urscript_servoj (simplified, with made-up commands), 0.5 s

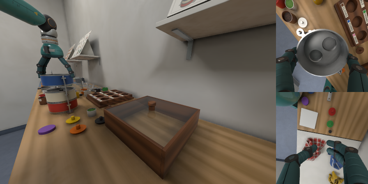R joints 93 97 -51 128 122 -103 45, 290 -296 283, -1 0 -100, 97 24 -1, 24, tips 0 -21 145, 12 20 146, -12 20 147. L joints 63 126 -79 77 -61 80 -68, 211 719 198, 0 2 -100, 83 -56 -1, 125, tips 0 73 146, 12 -69 147, -12 -69 147. Torso joints 484. Base. Head 46 14. Camera 173 67 230, 68 70 -25, 72 -70 0
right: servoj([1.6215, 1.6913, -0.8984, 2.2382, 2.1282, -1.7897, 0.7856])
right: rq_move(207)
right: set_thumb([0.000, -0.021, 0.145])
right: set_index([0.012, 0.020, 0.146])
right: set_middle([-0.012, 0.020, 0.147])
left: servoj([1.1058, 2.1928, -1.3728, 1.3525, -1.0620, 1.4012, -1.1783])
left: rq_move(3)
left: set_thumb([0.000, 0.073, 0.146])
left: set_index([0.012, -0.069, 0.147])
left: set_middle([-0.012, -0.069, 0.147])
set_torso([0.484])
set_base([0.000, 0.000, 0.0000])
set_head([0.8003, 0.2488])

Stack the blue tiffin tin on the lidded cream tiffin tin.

right: servoj([1.6208, 1.6918, -0.8986, 2.2380, 2.1279, -1.7893, 0.7846])
right: rq_move(206)
right: set_index([0.012, 0.021, 0.147])
left: servoj([1.0855, 2.1778, -1.4273, 1.3775, -1.0435, 1.3194, -1.1786])
left: rq_move(34)
left: set_thumb([0.000, 0.050, 0.152])
left: set_index([0.012, -0.049, 0.151])
left: set_middle([-0.012, -0.049, 0.151])
set_head([0.7989, 0.2488])
